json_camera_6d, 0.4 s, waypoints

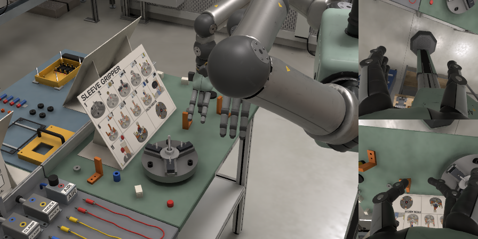R 89 -47 1710, 1 81 59, -30 56 -77, 41, tips 0 -30 145, 23 102 129, 0 29 146, -23 102 129. L 143 -13 1175, 1 81 59, 24 -57 78, 126, tips 0 76 145, 23 -74 147, 0 -74 147, -23 -74 147. Base. Camera 1119, -1 -81 -59
{"right": {"position": [0.089, -0.047, 1.710], "rotation": [0.953, 0.166, -0.252, -0.302, 0.564, -0.768], "gripper": 0.041, "thumb": [0.000, -0.030, 0.145], "index": [0.023, 0.102, 0.129], "middle": [0.000, 0.029, 0.146], "ring": [-0.023, 0.102, 0.129]}, "left": {"position": [0.143, -0.013, 1.175], "rotation": [-0.970, -0.135, 0.202, 0.242, -0.571, 0.784], "gripper": 0.126, "thumb": [0.000, 0.076, 0.145], "index": [0.023, -0.074, 0.147], "middle": [0.000, -0.074, 0.147], "ring": [-0.023, -0.074, 0.147]}, "base": [0.000, 0.000, 0.000]}

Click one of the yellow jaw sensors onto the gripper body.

{"right": {"position": [0.114, -0.087, 1.752], "rotation": [0.977, 0.114, -0.183, -0.215, 0.577, -0.788], "gripper": 0.032, "thumb": [0.000, -0.025, 0.145], "index": [0.023, 0.102, 0.130], "middle": [0.000, 0.025, 0.146], "ring": [-0.023, 0.101, 0.130]}, "left": {"position": [0.144, -0.013, 1.175], "rotation": [-0.970, -0.135, 0.202, 0.242, -0.571, 0.785], "gripper": 0.126, "thumb": [0.000, 0.076, 0.145], "index": [0.023, -0.074, 0.147], "middle": [0.000, -0.074, 0.147], "ring": [-0.023, -0.074, 0.147]}, "base": [0.000, 0.000, 0.000]}
